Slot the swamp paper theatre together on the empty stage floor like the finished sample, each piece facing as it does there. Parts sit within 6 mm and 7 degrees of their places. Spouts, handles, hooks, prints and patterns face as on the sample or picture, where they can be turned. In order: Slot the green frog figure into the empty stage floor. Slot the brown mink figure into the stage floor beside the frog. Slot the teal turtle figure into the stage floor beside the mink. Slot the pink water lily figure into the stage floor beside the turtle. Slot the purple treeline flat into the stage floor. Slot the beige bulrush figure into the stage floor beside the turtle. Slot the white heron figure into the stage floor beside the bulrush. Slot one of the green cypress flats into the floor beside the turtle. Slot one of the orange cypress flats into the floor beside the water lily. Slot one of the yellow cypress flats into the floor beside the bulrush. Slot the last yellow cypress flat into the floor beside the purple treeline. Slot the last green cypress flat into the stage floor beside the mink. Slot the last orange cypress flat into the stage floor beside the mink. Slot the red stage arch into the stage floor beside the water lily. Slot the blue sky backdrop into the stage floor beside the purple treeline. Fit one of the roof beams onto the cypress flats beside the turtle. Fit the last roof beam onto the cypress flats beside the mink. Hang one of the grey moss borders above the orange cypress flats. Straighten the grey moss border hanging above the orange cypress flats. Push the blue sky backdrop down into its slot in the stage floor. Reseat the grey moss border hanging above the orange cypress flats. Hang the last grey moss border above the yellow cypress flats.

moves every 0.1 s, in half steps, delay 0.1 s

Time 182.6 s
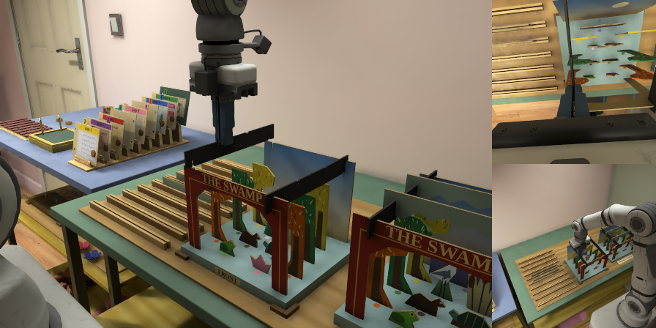C520 R490554419500600500574500433002e449441355

hold
hold
hold
R503500503
R506502505
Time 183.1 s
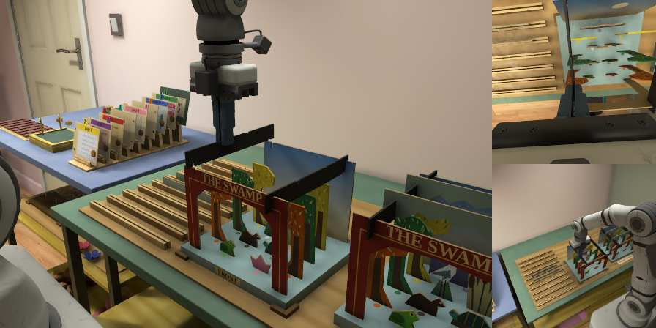C520 R490554419500600500575500433002e449441355

R509504508
R508504510
R506504508499500501500
R503504505497500503500
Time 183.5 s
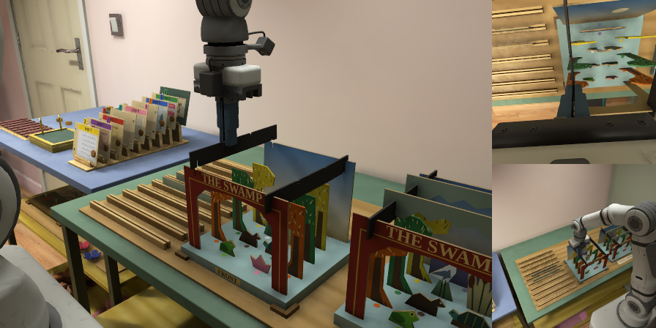C520 R492555420500600500575500433002e451442356

R503506503496500504500
R501506501496500504500
R500506500
R500506500497500500500
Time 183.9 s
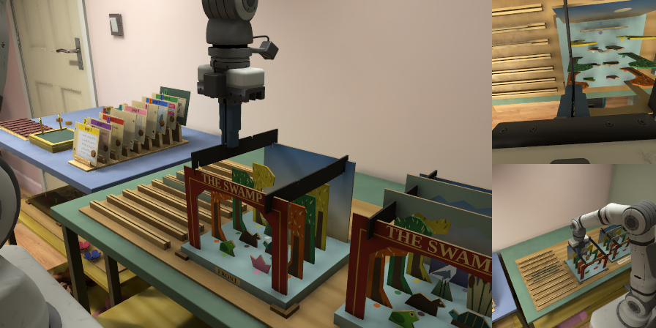C520 R493556421497600497575500433002e452443359

R500508500497500500500
R500510500499500501500
R500510500
hold
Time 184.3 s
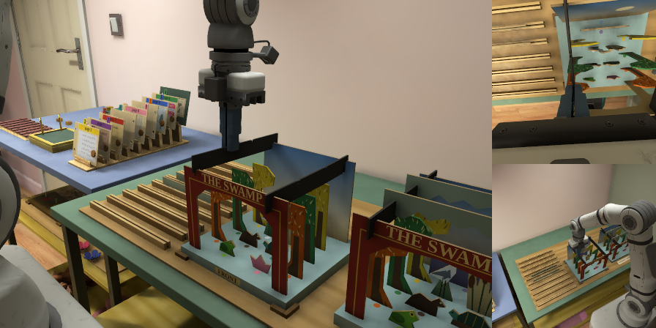C520 R493558421496600496575500433002e453444360

hold
R500500500
hold
hold
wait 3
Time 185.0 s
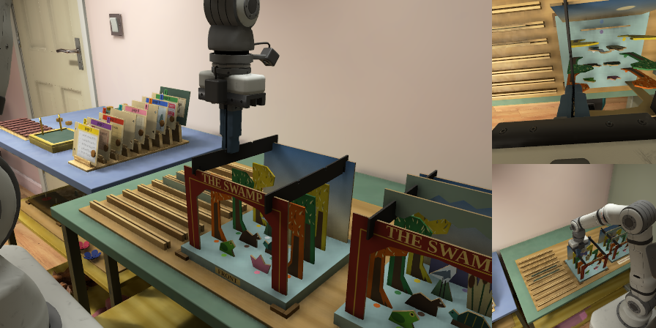C520 R493558421496600496575500433002e454444361

R499500499
R497500497
R495500493
R495500493
R495500493
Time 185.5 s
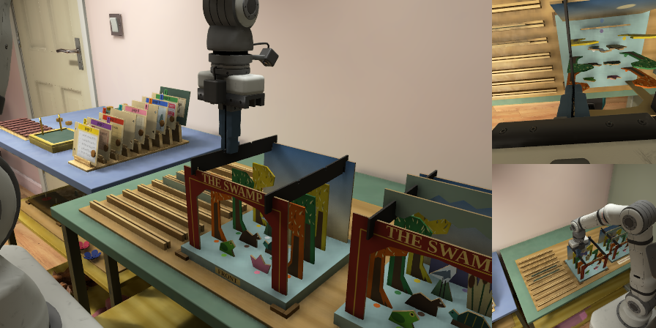C520 R492558421496600496575500433002e453444360

hold
hold
hold
hold
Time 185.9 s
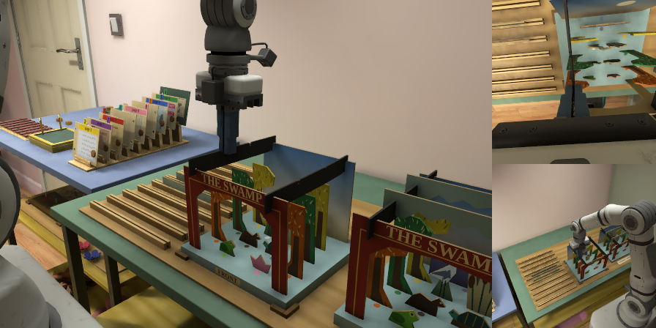C520 R491558420496600496575500433002e453444360

hold
hold
hold
hold
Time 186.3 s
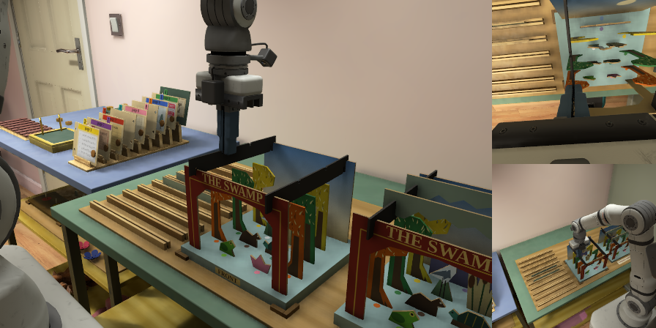C520 R491558420496600496575500433002e453444360

hold
hold
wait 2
R499496499503500497500
R499494499507500493500
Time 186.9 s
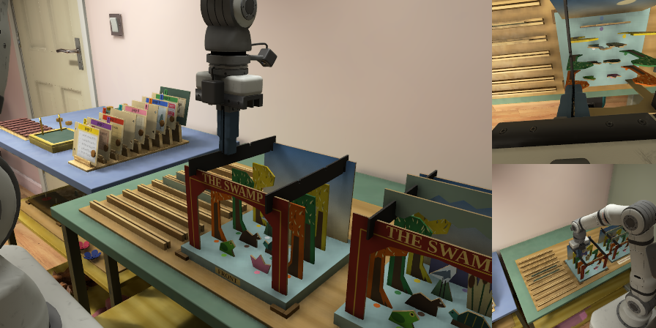C520 R492558420496600496575500433002e453444360

R499496499511500491500
R499502499510500492500
R501506501507500495500
R502504504
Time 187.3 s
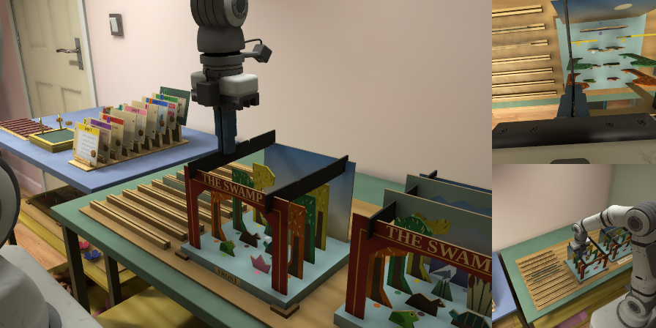C520 R491558420502600502575500433002e451442356

R504502504501500499500
R506502505
R506504505499500501500
R503506503496500504500
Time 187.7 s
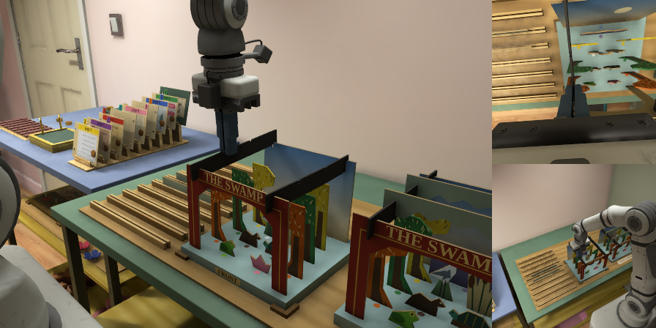C520 R492559421503600503575500433002e451442357

R501510501493500505500
R500510500495500503500
R499508501
hold
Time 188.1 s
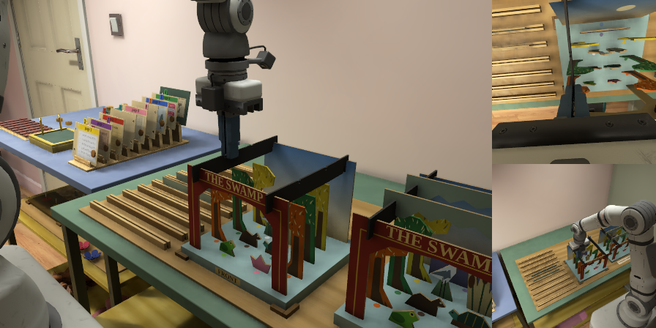C520 R492561421500600499575500433002e453444360

hold
hold
hold
R500498500
R501496501
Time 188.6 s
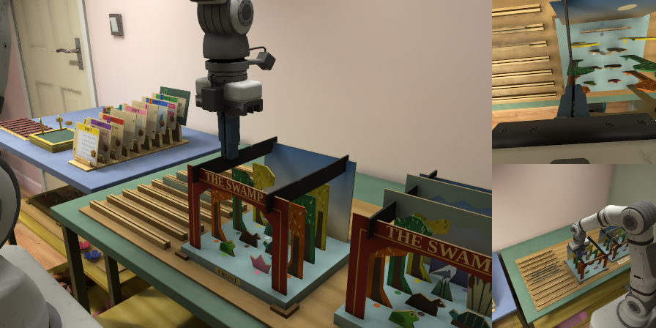C520 R492561421500600499575500433002e453444360

R503496503
R504498504
hold
hold
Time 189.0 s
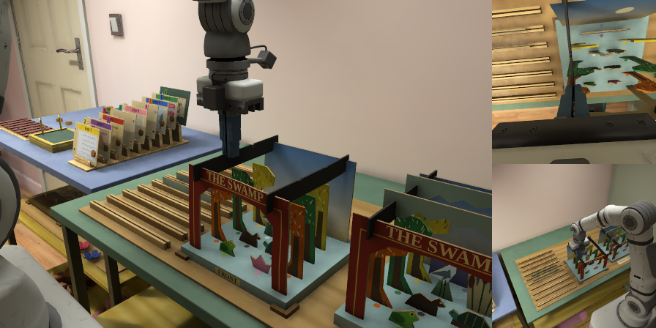C520 R493560422500600500575500433002e453444360

hold
hold
R500500500499500501500
R500502500
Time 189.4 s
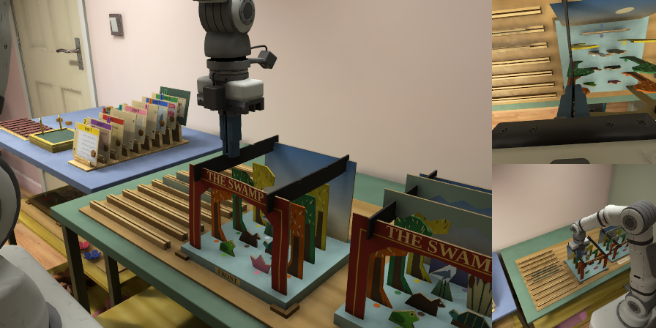C520 R493560422500600500575500433002e453444360

R499502499
R497502497
R496500496
R497500495
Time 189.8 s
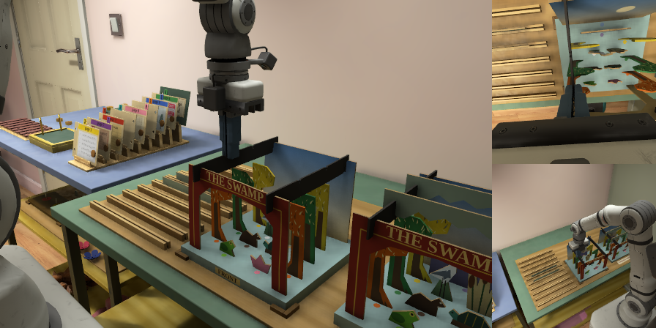C520 R493561421499600499575500433002e453444361

R497500495
R497500495
R496500496
R496500496
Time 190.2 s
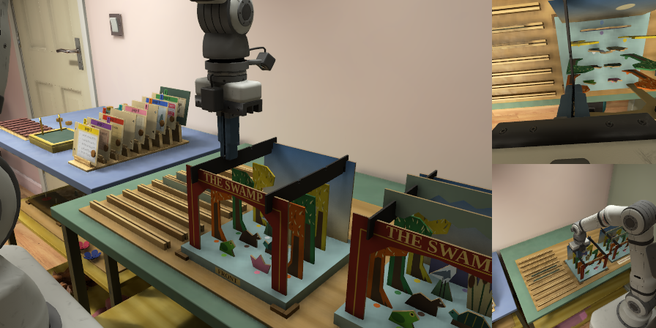C520 R492561420499600499575500433002e453444360

R496500496
hold
hold
hold
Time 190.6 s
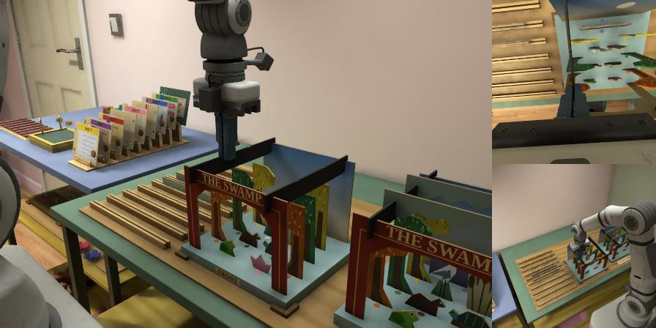C520 R491561420499600499575500433002e452443359

hold
hold
hold
hold
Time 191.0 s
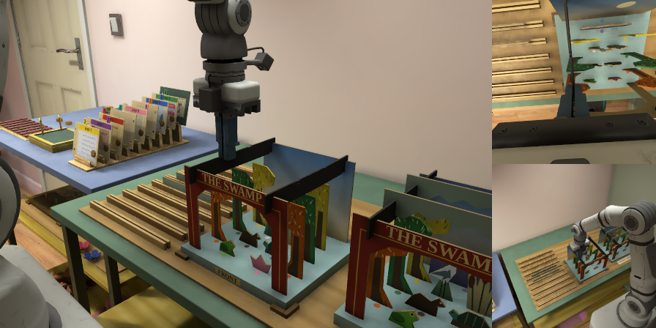C520 R491561420499600499575500433002e452443359

hold
hold
R500500500500500500510
R500500500500500500506
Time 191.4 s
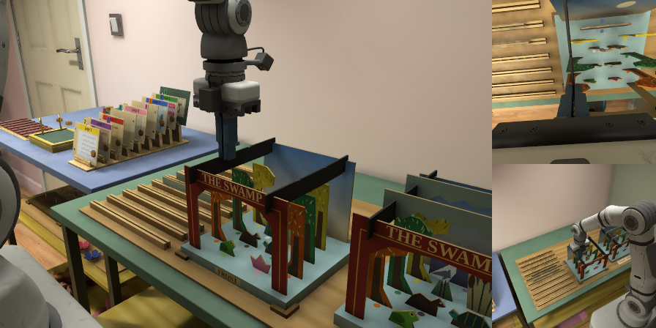C520 R491561420499600499575500433002e452443359

hold
hold
hold
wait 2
R500498500
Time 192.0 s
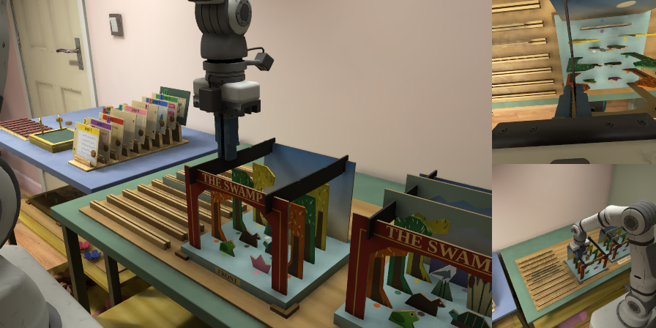C520 R491561420499600499575500433006e452443359

R500492500500500500512
R500480500
R501466499
R507454501500492500500
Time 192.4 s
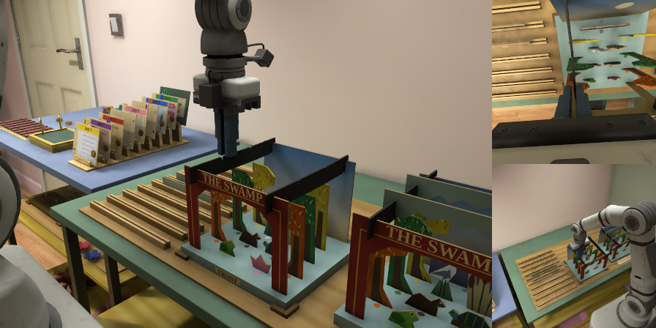C520 R491558420499600499575500433011e452443358

R516452506501482499500
R536468514501460499500
R554486521500438500500
R572498527500418500500
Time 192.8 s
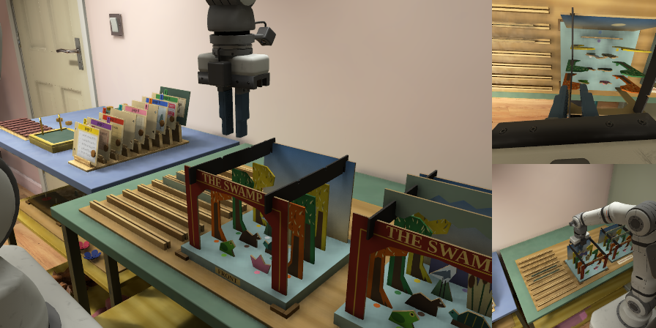C520 R496550421500600500586500449018e451442356

R584498532500408500500
R590498532500402497500
R588498533500400497500
R587500532501400499500
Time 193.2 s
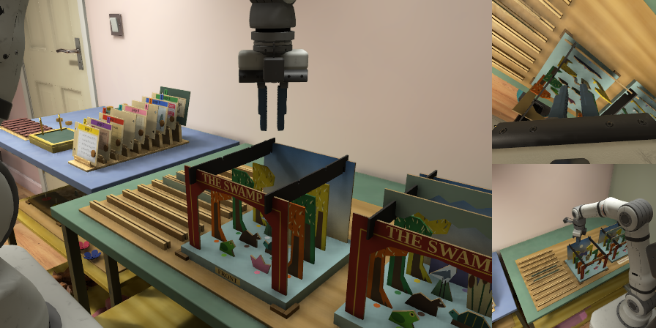C520 R513550428500600500600500510018e460446363

R582500531500404500500
R569506525500418500500
R552516520500438497500
R529534510501462499500
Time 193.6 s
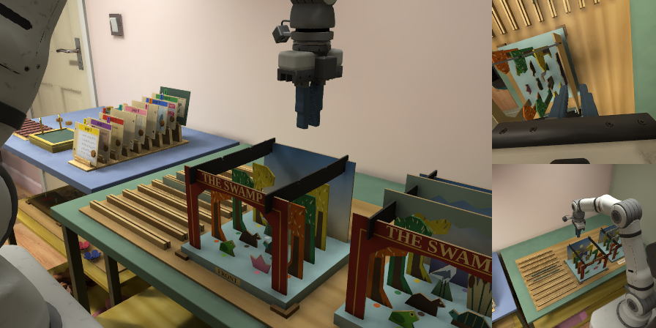C520 R528551433499600500576501566018e470453370

R511548502501482499500
R501548496
R498534496
R497520497
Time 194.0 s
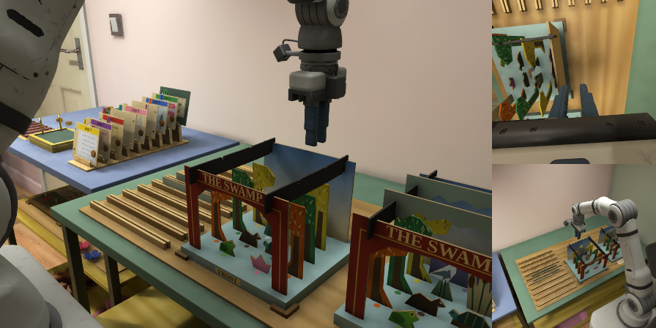C520 R531559434500600500567500574018e474457373

R499510499500500500500
R500504500
hold
hold
R500500500
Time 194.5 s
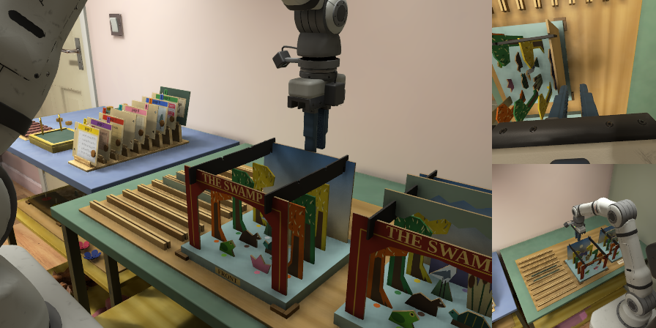C520 R531562433500600500567500574018e475457374

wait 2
R499500499
R497500497
R496500496
R494500495
R494500495
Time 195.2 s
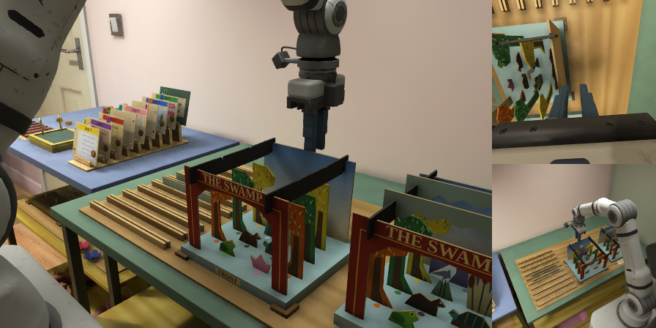C520 R530562433500600500567500574018e475457374

R495500493
R495500493
R495498493
R496498496
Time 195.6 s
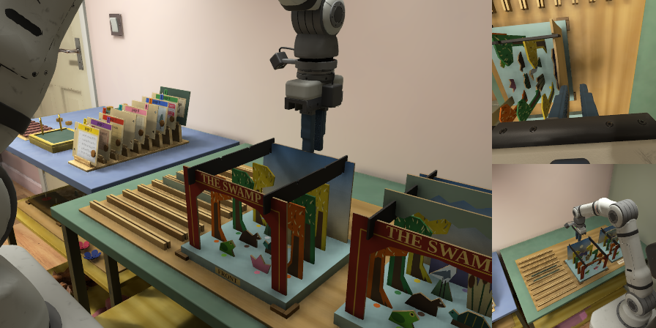C520 R529562432500600500567500574018e474456373

hold
R499500499
hold
hold
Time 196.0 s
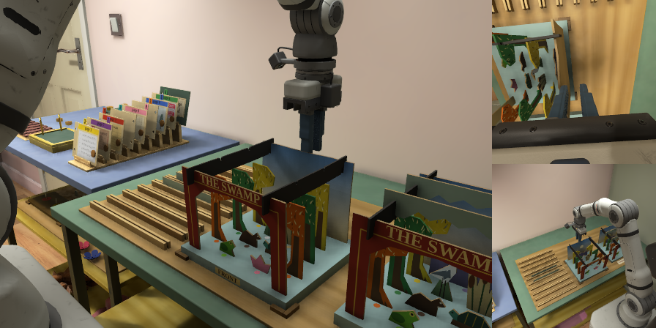C520 R529562431500600500567500574018e474456373

hold
R499500499
R497500497
R496500496
R497500495
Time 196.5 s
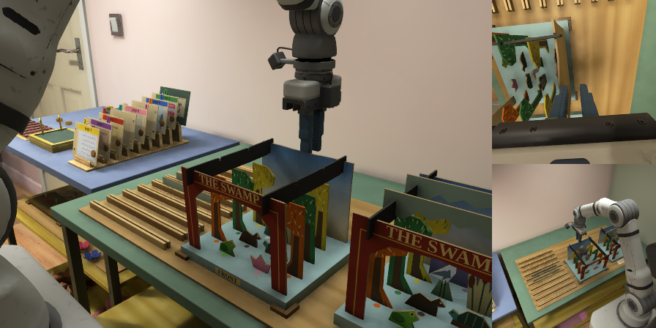C520 R528562431500600500567500574018e473456372

hold
hold
hold
hold
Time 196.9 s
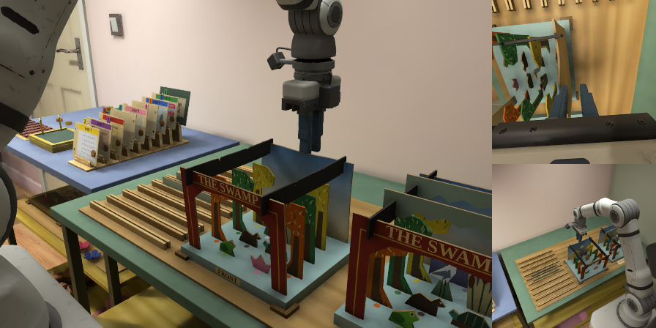C520 R528562430500600500567500574018e473455372

hold
hold
hold
hold
hold
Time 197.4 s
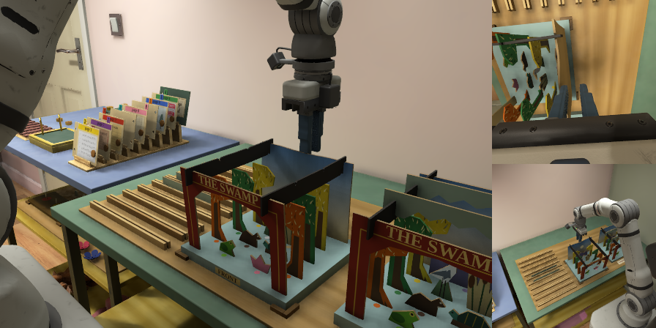C520 R528562430500600500567500574018e473455372

hold
hold
hold
hold
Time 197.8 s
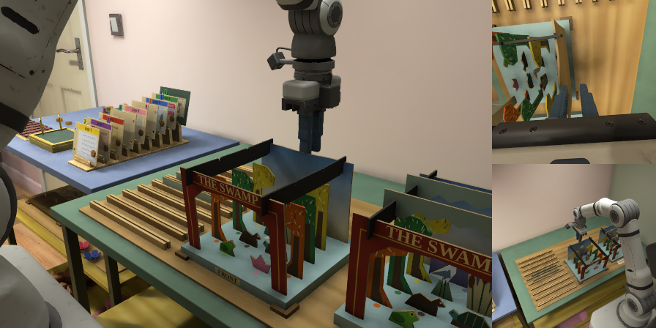C520 R528562430500600500567500574018e473455372

hold
hold
R503498505
R508498510
R511500512
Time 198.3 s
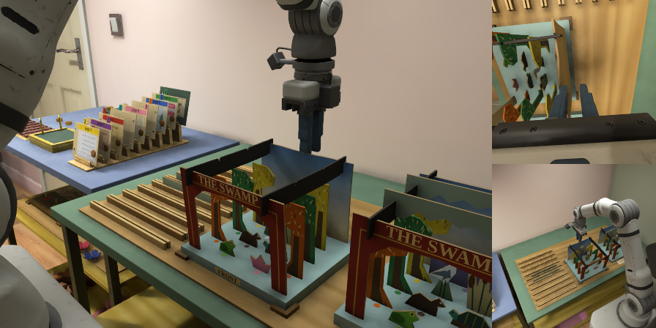C520 R528562431500600500567500574018e473456372

R511498512
R506484514
R500468518
R486456525
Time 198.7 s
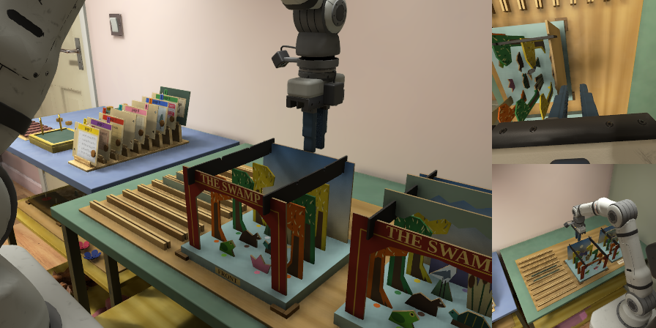C520 R530561433500600500567500574018e474457374

R468454533
R439468544
R412486556
R393498565
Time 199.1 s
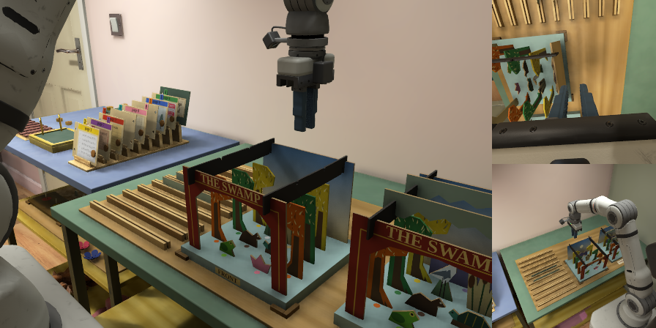C520 R524553440500600500567500574018e470455374

R386500570
R386508570
R389522564
R401552551
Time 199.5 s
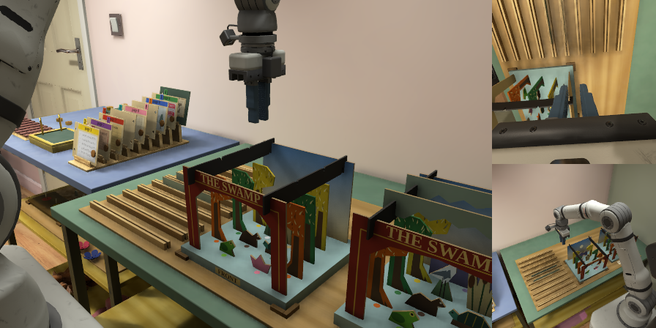C520 R502553454500600500567500574018e461455380

R415578534
R433600518
R445610507
R456610501
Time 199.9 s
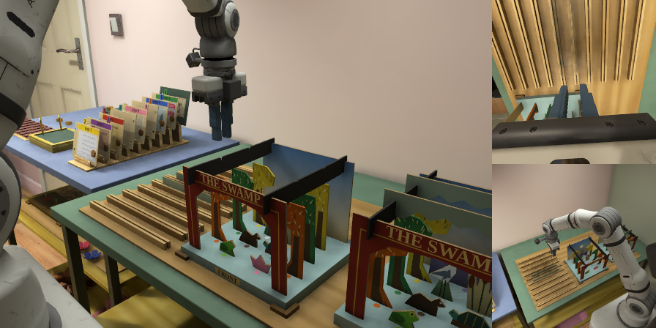C520 R485567462500600500567500574018e456459388

R462598501
R473570500
R482544500
R490520499
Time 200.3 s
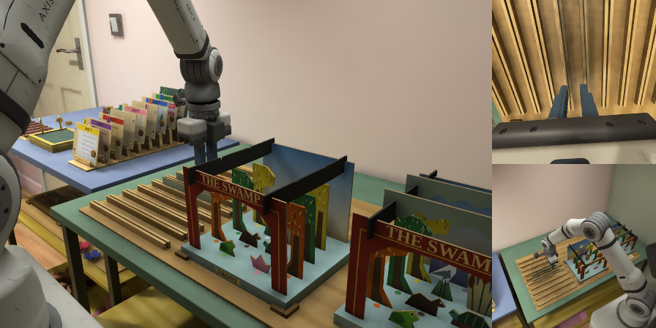C520 R477585462500600500567500574018e455465396

R496508499
R499502501
R500502500
hold
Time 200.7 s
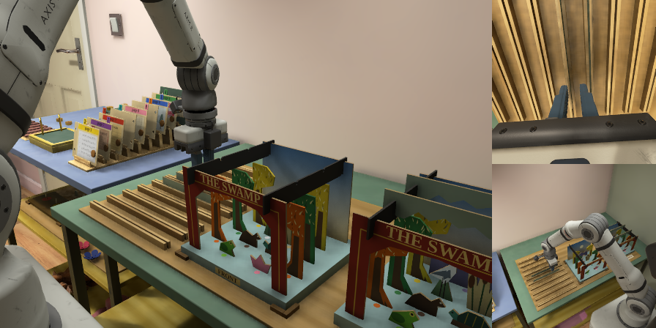C520 R476589462500600500567500574018e455466397

hold
hold
R507492507
R514486515
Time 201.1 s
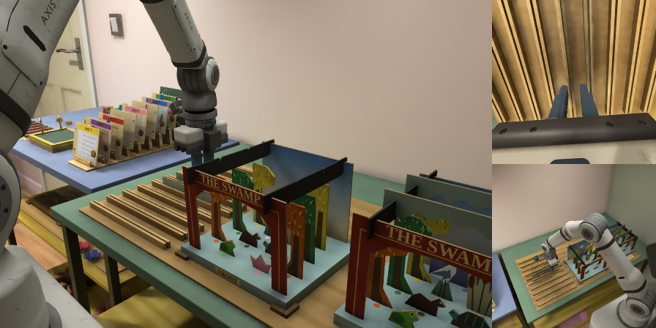C520 R476590462500600500567500574018e455467398

R522488523
R527500527
R522526523
R513546512
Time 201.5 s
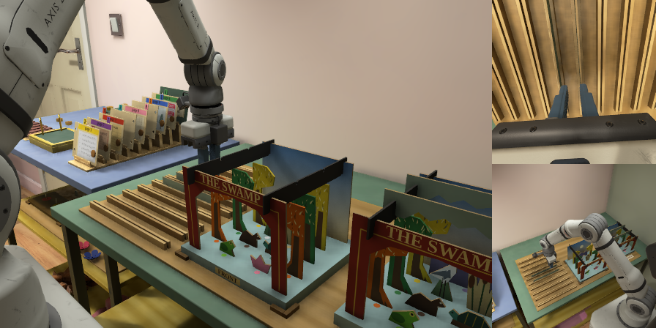C520 R480588466500600500567500574018e457468399

R504548504
R501536501
R500520500
hold
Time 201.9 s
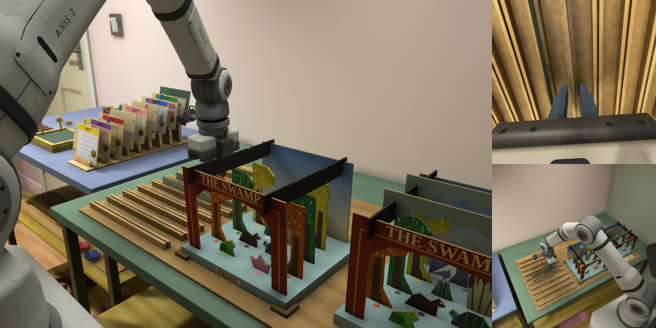C520 R481596468500600500567500574018e459474403

hold
R500498500500500500482
hold
hold
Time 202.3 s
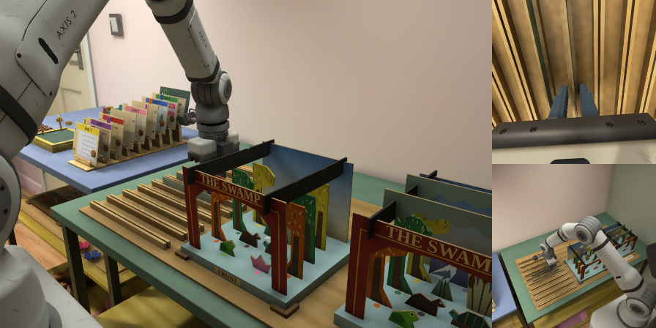C520 R481597468500600500567500574017e459474404

hold
hold
hold
hold
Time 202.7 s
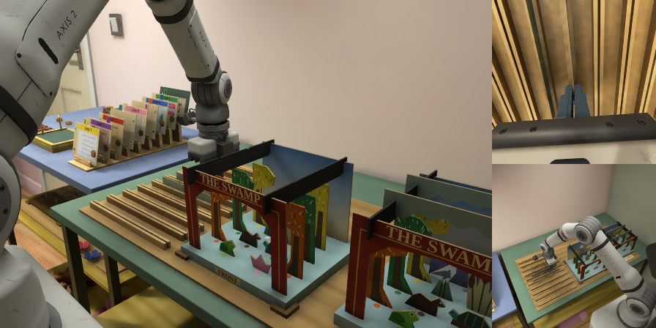C520 R481597468500600500567500574002e459474404

hold
hold
R500484500
R500462497
